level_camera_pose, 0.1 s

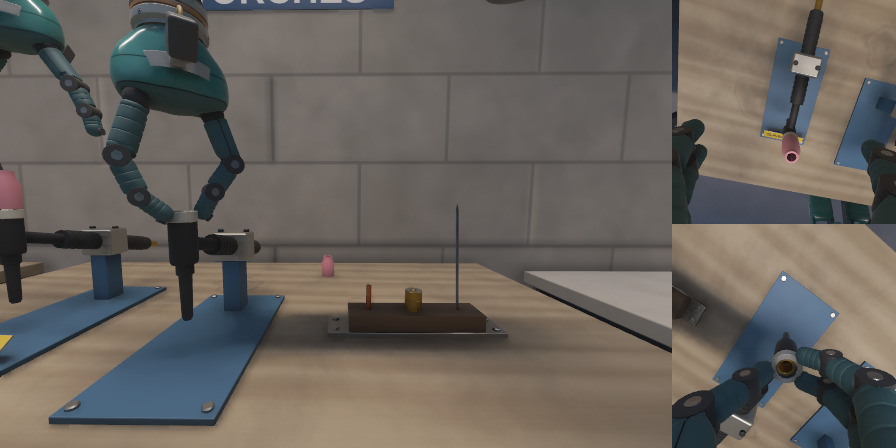R -145 5 252, 1 100 1, -79 1 -61, 17, tips 0 -17 145, 12 18 146, -12 16 146. L -385 -96 339, 0 100 0, 99 0 15, 126, tips 0 75 145, 12 -74 147, -12 -74 147. Base. Camera 161, 0 9 100, 100 0 0
R464501313501600501421501439017t500500500i500500500m500500500 L404476335500600500599500515126t500500500i500500500m500500500 B500500500

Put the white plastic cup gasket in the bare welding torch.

R464502313501600501421501439002t500504498i500497499m500497499
